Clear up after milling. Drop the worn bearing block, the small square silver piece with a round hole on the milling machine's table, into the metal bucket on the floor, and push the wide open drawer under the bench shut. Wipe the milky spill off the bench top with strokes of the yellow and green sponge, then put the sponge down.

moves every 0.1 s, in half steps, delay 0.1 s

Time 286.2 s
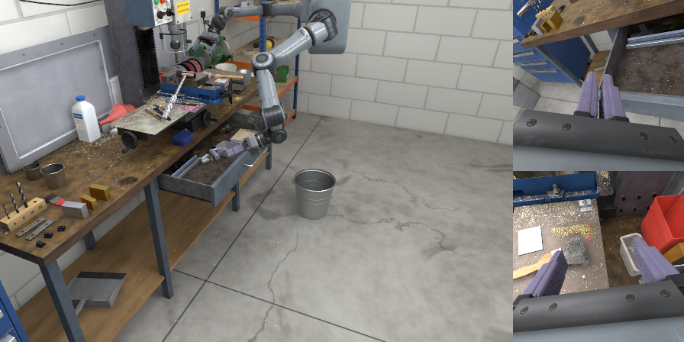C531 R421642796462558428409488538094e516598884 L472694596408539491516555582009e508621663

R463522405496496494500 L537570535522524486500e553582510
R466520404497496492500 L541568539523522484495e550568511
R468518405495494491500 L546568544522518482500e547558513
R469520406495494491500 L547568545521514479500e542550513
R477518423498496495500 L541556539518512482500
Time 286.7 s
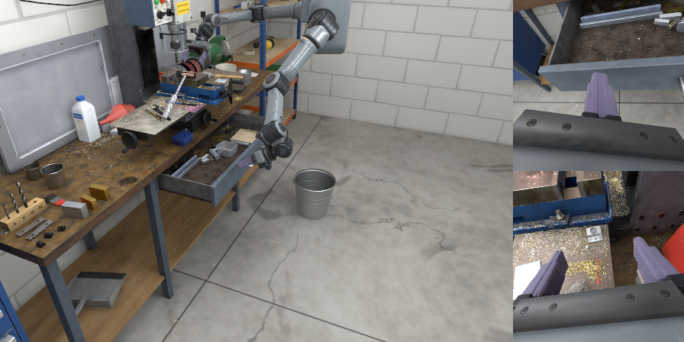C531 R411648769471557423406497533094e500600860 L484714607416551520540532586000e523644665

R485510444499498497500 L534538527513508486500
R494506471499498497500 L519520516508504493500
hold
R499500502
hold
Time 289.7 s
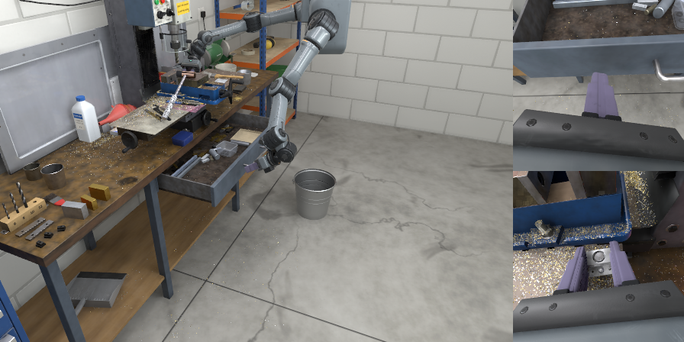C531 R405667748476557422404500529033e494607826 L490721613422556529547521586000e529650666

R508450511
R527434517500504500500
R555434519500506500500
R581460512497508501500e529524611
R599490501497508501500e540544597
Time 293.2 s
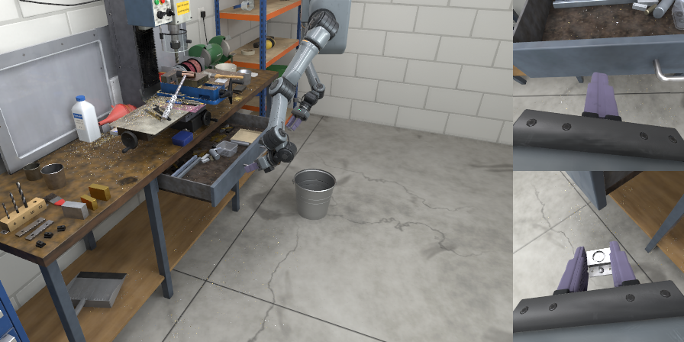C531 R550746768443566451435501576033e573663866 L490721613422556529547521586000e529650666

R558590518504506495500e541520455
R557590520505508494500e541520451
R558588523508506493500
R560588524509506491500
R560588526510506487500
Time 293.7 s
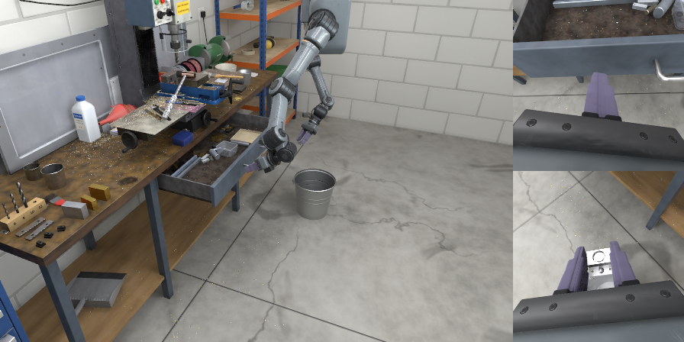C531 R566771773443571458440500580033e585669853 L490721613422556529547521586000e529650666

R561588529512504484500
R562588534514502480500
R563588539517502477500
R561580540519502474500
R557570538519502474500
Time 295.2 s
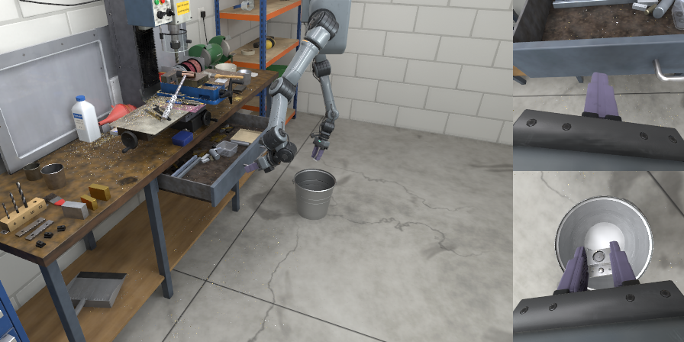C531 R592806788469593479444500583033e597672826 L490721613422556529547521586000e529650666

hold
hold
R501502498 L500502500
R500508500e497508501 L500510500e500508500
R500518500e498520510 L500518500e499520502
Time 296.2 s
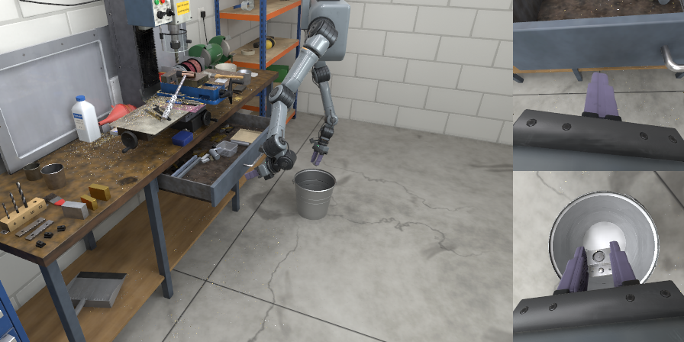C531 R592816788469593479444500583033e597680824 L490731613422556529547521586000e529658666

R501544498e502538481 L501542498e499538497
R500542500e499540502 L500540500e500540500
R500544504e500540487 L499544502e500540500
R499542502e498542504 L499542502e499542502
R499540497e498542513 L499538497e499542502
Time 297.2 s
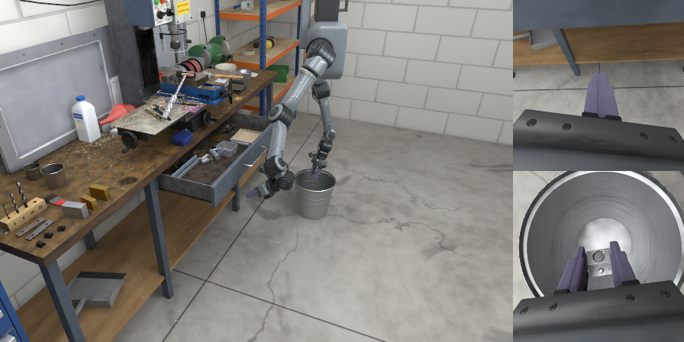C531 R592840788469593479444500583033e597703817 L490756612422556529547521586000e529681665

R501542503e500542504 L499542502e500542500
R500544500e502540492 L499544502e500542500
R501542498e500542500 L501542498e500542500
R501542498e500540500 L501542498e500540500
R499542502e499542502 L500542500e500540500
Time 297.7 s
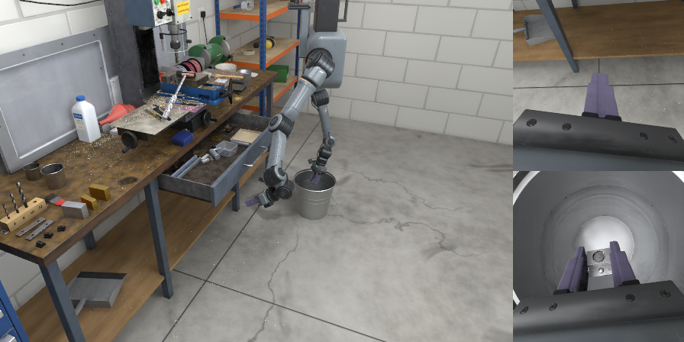C531 R592852788469593479444500583033e597715819 L490768612422556529547521586000e529693665

R501542503e498542504 L499542502e499542502
R499542502e500542500 L500540500e499542502
R500542500e500542504 L500540500e500542500
R501536498e497544534 L500536500e501544503
R500528500e494544555 L500528500e501544507
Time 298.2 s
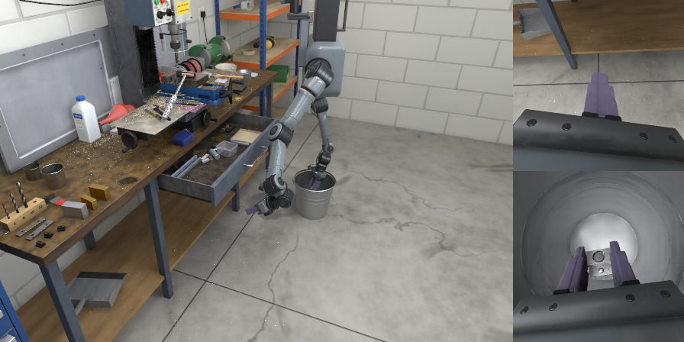C531 R592863788469593479444500583033e597727819 L490778613422556529547521586000e529705665

R499518502e495528533 L501520503e500530504
R499508502e498510508 Le499512502
Re502500496
hold
L500502500
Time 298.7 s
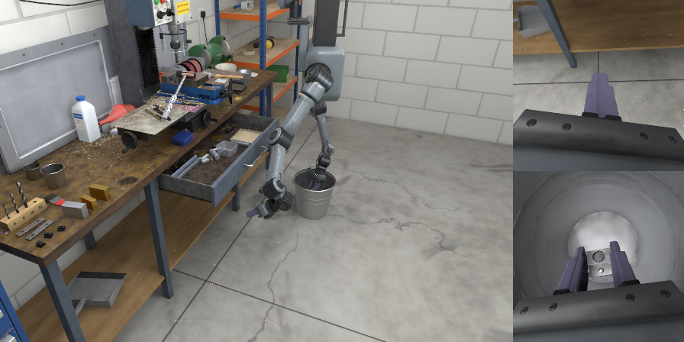C531 R592867788469593479444500583033e597733826 L490782612422556529547521586000e529712666

hold
R501500503500500500528
hold
hold
hold
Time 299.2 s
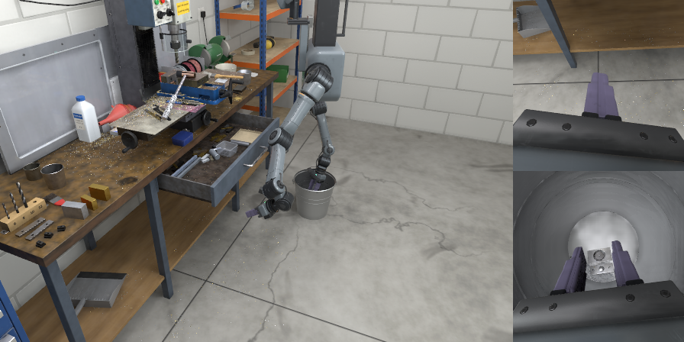C531 R592867788469593479444500583045e597733826 L490783613422556529547521586000e529712666

hold
hold
hold
hold
hold
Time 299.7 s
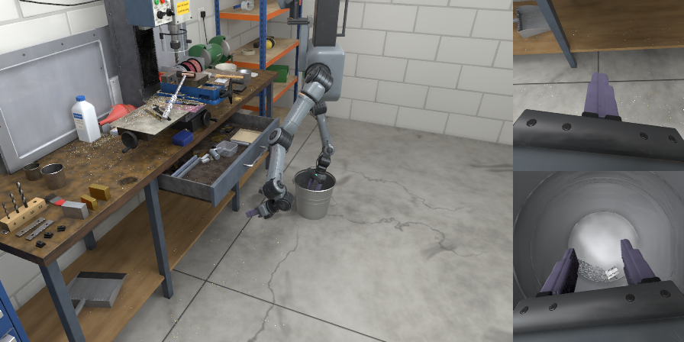C531 R592867788469593479444500583061e597733826 L490783613422556529547521586000e529712666

R498494499e498494499 L500494500e500492500
R500484500e498482499 L500484500e500482500
R500472500e501470498 L500472500e500470500
R500462500e499462506 L500462500e500464500
R500452500e498460523 L500454500e500464504
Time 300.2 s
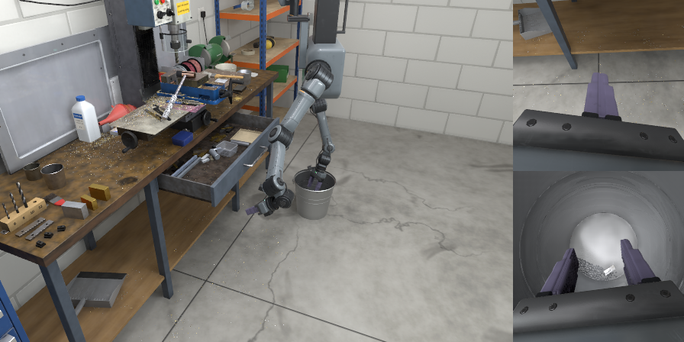C531 R592863788469593479444500583061e597730826 L490779613422556529547521586000e529708666

R499450502e496460527 L500452500e502464505
R499458502e498460510 L499458502e501462503
R499462502e499462502 L500460500e500462500
R501464498e502462496 L501462498e500460500
R500462500e501460498 L500462500e500460500
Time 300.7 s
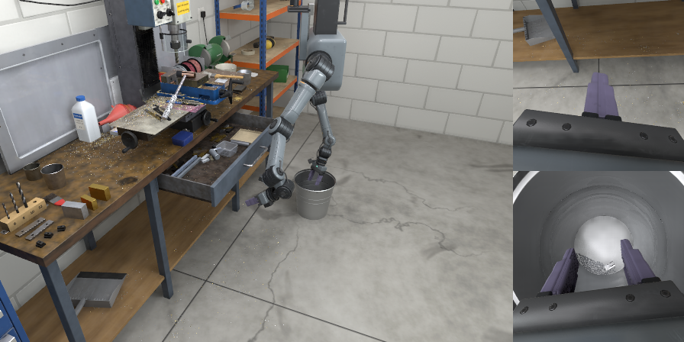C531 R592850788469593479443500583061e596719831 L490765612422556529547521586000e529698667

R500460500e499460502 L499460502e500460500
R499462502e500460496 L500462500e498458499
R500462500e501460494 L500464500e499458497
R501462498e501460498 L500462500e499458497
R501462498e501460498 L500460500e500460500
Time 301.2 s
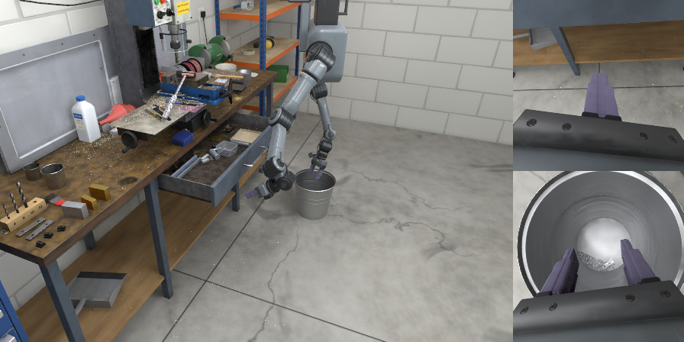C531 R592839788469593479444500583061e596708830 L490754613422556529547521586000e529686667

R500460500e499460502 L500460500e499462502
R500460500e501460503 L500462500e499462502
R499464502e501462498 L500464500e501460498
R500464500e499462497 L500462500e501460498
R501464498e501462494 L500464500e498460499
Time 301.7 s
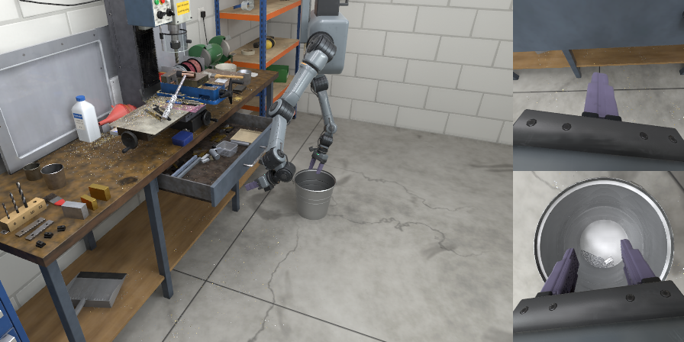C531 R592828788469593479444500583061e596697830 L490743613422556529547521586000e529676667

R500472500e503460475 L500472500e498456495
R500484500e503472470 L500484500e498466495
Re502488487 L501494498e499486497
hold
hold
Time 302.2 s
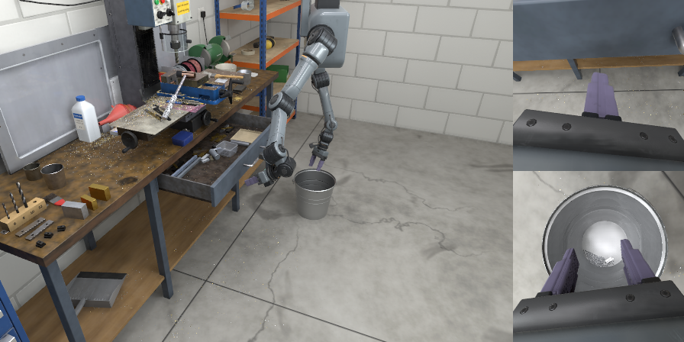C531 R592823787469593479444500583061e597689825 L490738612422556529547521586000e529667666

hold
hold
R498478499 L487496505
R495454502500500500503 L472496511
R483434516498498504500 L467498518
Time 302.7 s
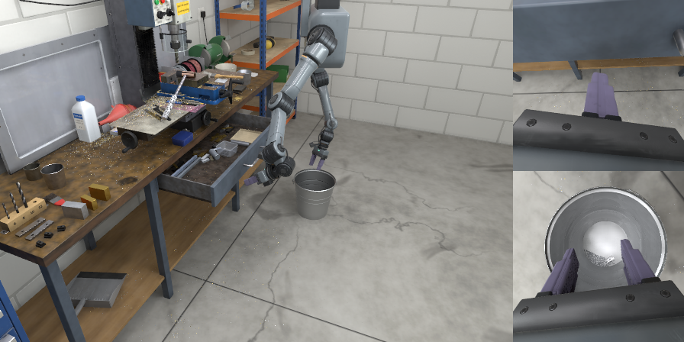C531 R592821787469593479444500583061e596689830 L489738612422556529547521586000e528667666

R471416519495498506504 L468498516
R461406521491498509500 L473496509
R451408528490496511500 L473496509
R444410533490496513500 L473498509
R443408532490496513504 L475500510
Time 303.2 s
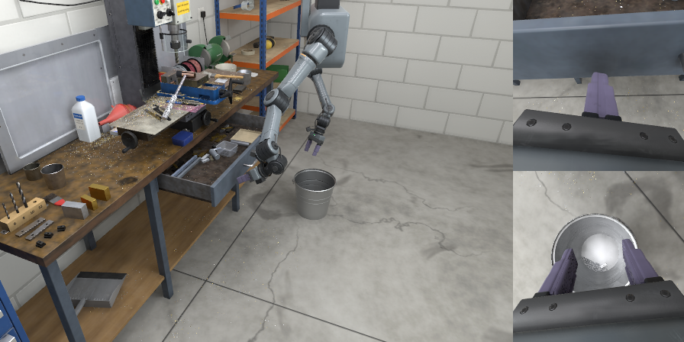C531 R583796794463589473441501581065e589683861 L480737616422556529547521586000e523664669

R443408532490496513500 L478500509
R443408532489496515500 L478500509
R443408532489498515500 L472500511
R438408533489498515505 L462500515
R434408533490496515500 L449500520
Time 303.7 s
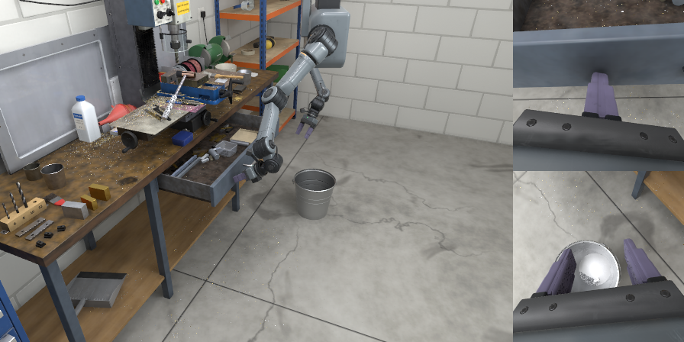C531 R568770803454581463439502579074e582669883 L476737618422556528547521586000e520661670

R434408533491496514500 L442500524
R435410534490496513500 L439498526
R435410534490496513504 L436498527
R433410534490496513500 L433498528
R431412534492496512500 L433498528
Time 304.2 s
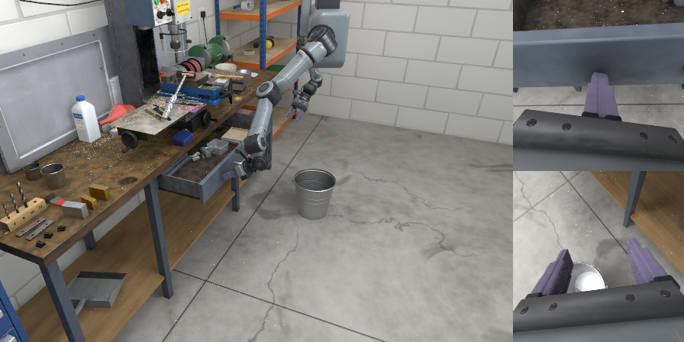C531 R552745812447572455436501577078e577650899 L463737624422557528547521586000e514656672

R428416535493496510500 L433498528
R426418534491498509504 L433498528
R426418534494498508500 L436498527
R426420534494496508500 L436498527
R425422533494496508500 L433498528
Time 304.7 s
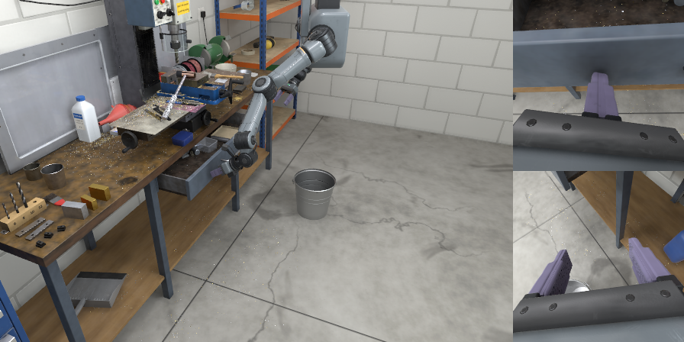C531 R533721821443564449434501575082e575625908 L448737630423557528547521586000e509651674

R424424535495496506503 L433498528
R421426536496496505500 L433498528
R419428535 L436498527
R417430534498498504500 L439498526
R416432533498496504503 L441498525
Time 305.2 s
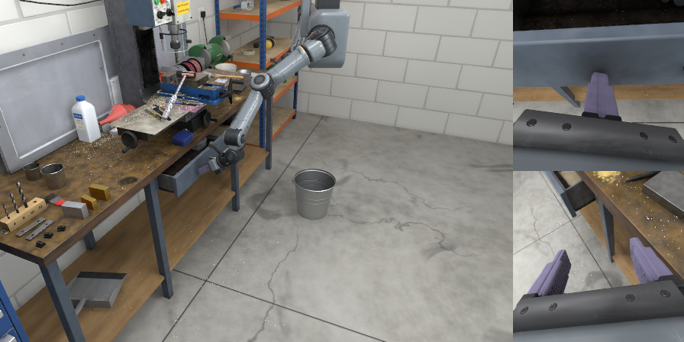C531 R513701831442560445432500573085e579603910 L433737636423556528547521586000e507648675

R415434535e520474496 L449498523
R413436534499498502500e514486498 L456498519
R413438534499498502500 L464498516
R413440534500496500500 L466498515
R410442535 L466498515
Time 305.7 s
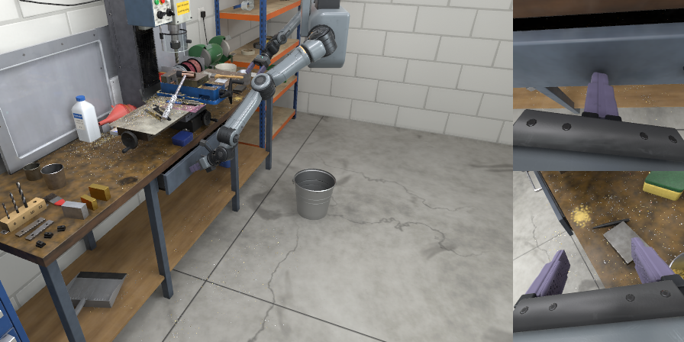C531 R490683840443558443429500571088e582596910 L423737640423557529547521586000e508647673

R409444534502498501503 L466498515
R408444531503498499500 L472498513
R408442531503498499505 L478498509
R409444534503498499500 L482498509
R409446534501498498506 L483498508
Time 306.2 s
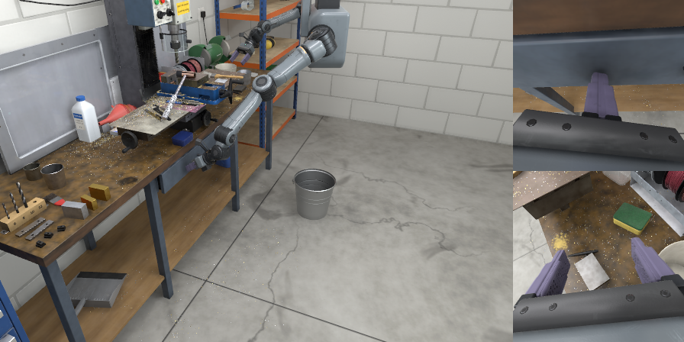C531 R465667849445560442428500569091e575603910 L418737642423556529547521586000e509648671

R411444533501496498500 L483498508
R414446532503498499500 L483498508
R426456525503498499500 L483498508
R448468517
R469482510 L488498506
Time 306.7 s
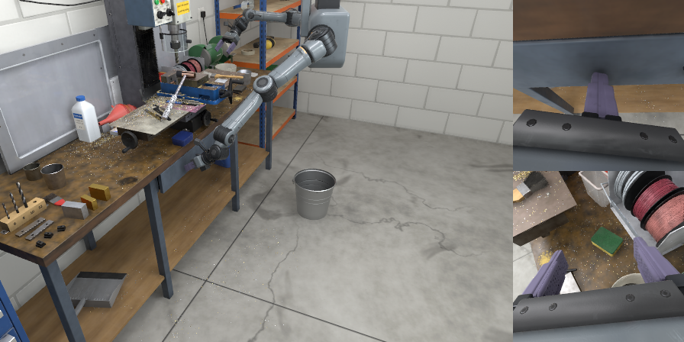C531 R444654857447561441426501567094e556615908 L417737643423556529547521586000e510649670

R487492505
hold
hold
hold
hold
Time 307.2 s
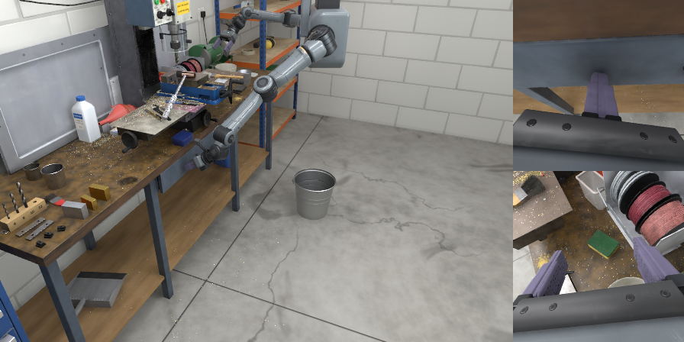C531 R441652858447561441426500567094e552616906 L417737643423556529547521586000e510649670

hold
R495498502
hold
hold
hold
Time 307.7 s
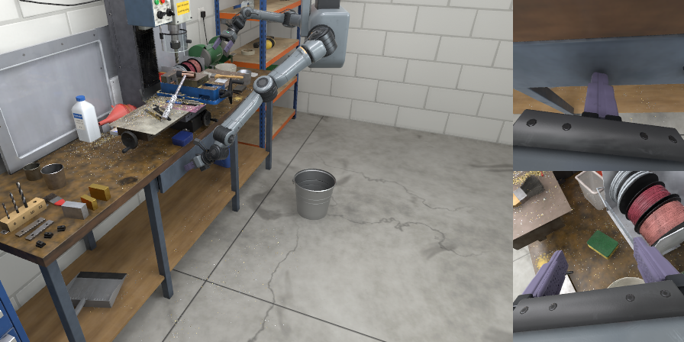C531 R441652859447561441426500567094e552616906 L417737643423556529547521586000e510649670

L488498506e505502494
Le506502492
L486498507
L486498507
L486498507
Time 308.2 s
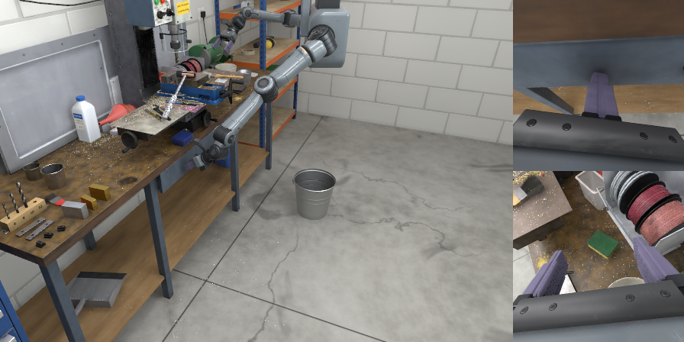C531 R441653859447561441426500567094e552616906 L416737643422556529547521586000e511649669

L486498507
L486498507e500504504
L486498507
L486498507
L497498501
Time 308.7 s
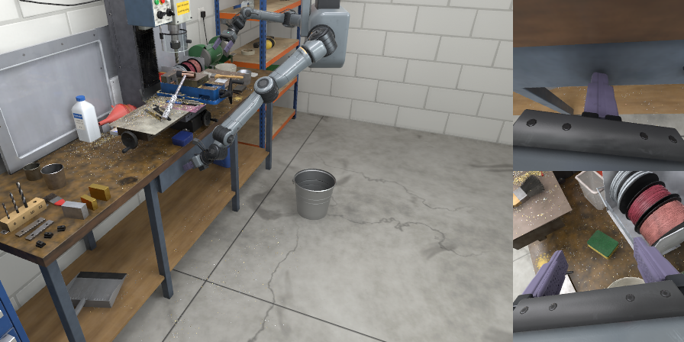C531 R441652859447561441426500567094e552616906 L415737643422556529547521586000e511650669

hold
hold
hold
hold
hold
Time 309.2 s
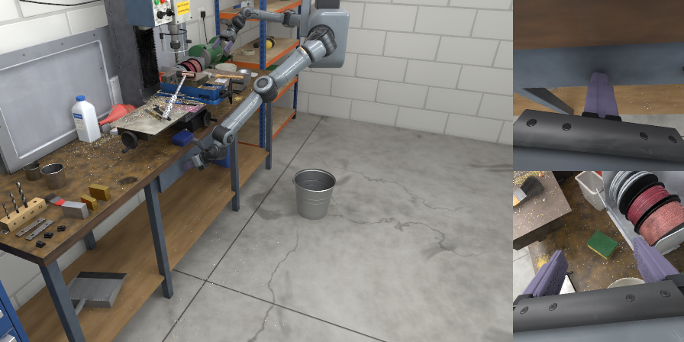C531 R441652859447561441426500567094e552616906 L415737643422556529547521586000e511650670

R489506490503492499500 L517498492
R477514478504484497500 L537496482500500500523
R464518468506476496500 L553496472
R461524461508470497500 L570494465500500500540
R457528455508466497500 L579496460500500500540
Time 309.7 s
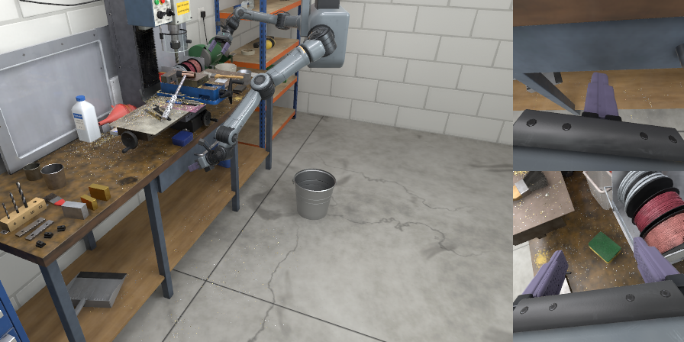C531 R435655853457564437417499556094e542619902 L424736639422556529547521586003e507647673

R458534453507466494500e397472433 L579496460500500500540
R460548454507468494500e404460428 L575496463500500500540
R462566460508474497500e417466427 L566496467500502500540
R474582470505484498500e442490444 L551496476500502500540
R485586480504492500500e471516462 L535498481
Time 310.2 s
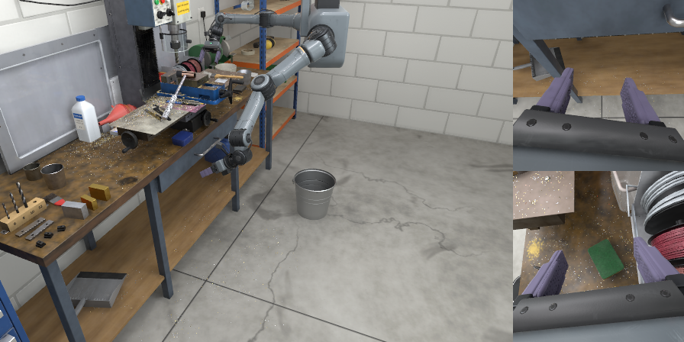C531 R424669841479570431404500529094e515612883 L444735629422556528547522585075e508649675

R494572488e483526479 L517502492
R498548495e492522489 L504502500
R498522499500500500500e497510496
Re500502500
R500500500
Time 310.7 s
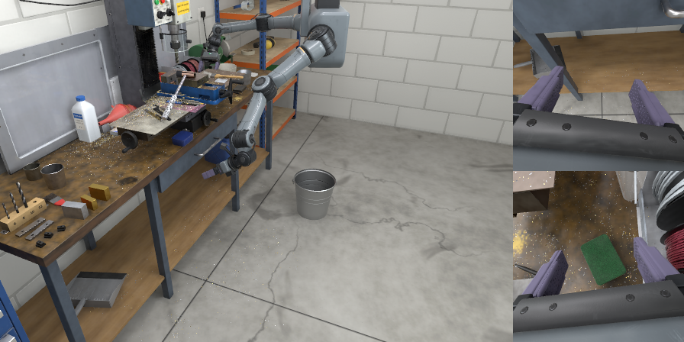C531 R422683839481571432404500527094e510617877 L448735627422556529547522585094e509650674

R500500500 L500498500
hold
hold
R502500501
hold
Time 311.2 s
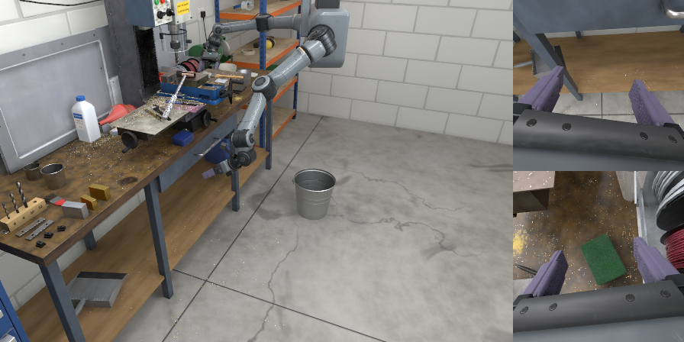C531 R423683839481571432404500527094e510616877 L448735627422556529547522585094e509650674

R502500501
hold
hold
hold
R498520495
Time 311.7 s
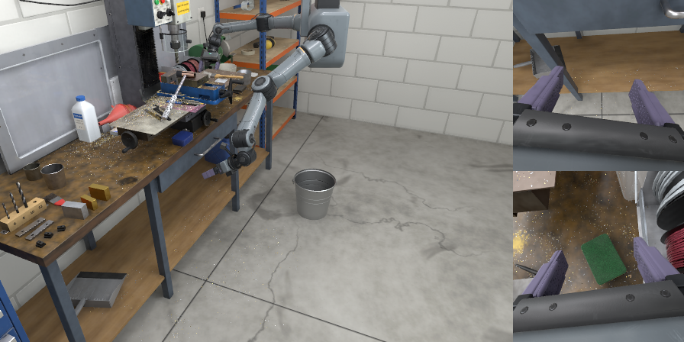C531 R423683839481571432404500527094e510617877 L448735627422556529547522585094e509650674

R498542490
R498558486
R496564485
R495558487
R497548492
